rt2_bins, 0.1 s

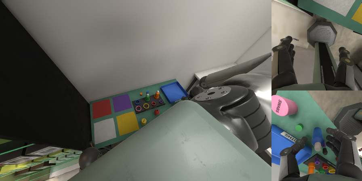R 181 -564 70, 0 0 -100, -56 83 0, 54, tips 0 -37 145, 23 35 146, 0 35 147, -23 35 146. L 211 105 102, 0 0 -100, 0 -100 0, 126, tips 0 76 145, 23 -74 147, 0 -74 147, -23 -74 147. Base. Camera 106 -48 806, 48 -32 -82, -55 -83 -1

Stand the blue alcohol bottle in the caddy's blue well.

0 128 128 128 128 128 128 150 128 130 128 128 126 128 128 126 128 128 126 128 128 128 128 128 128 128 0 128 128 128 128 128 128 128 128 128 128 128 128 128 128 128
